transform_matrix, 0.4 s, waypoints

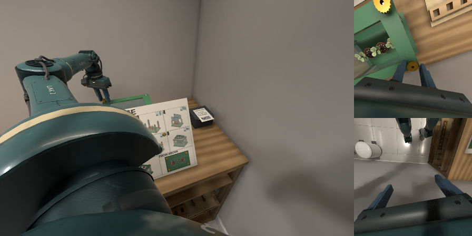R 329 -126 383, 0 0 -100, 0 100 0, 110. L 151 803 172, 0 1 -100, -61 79 1, 35. Base. Head 53 38. Camera 81 68 541, 47 62 -62, 80 -61 0
right matrix: -1.000 0.000 0.000 0.329 0.000 1.000 0.001 -0.126 0.000 0.001 -1.000 0.383; gripper: 0.110
left matrix: -0.793 -0.610 -0.004 0.151 -0.610 0.793 0.008 0.803 -0.002 0.008 -1.000 0.172; gripper: 0.035
base: 0.000 0.000 0.000
head: 0.920 0.671

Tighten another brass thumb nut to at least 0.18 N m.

right matrix: -1.000 0.000 0.000 0.329 0.000 1.000 0.000 -0.126 0.000 0.000 -1.000 0.383
left matrix: -0.796 -0.606 -0.003 0.151 -0.606 0.796 0.008 0.803 -0.002 0.008 -1.000 0.172; gripper: 0.000
base: 0.000 0.000 0.001
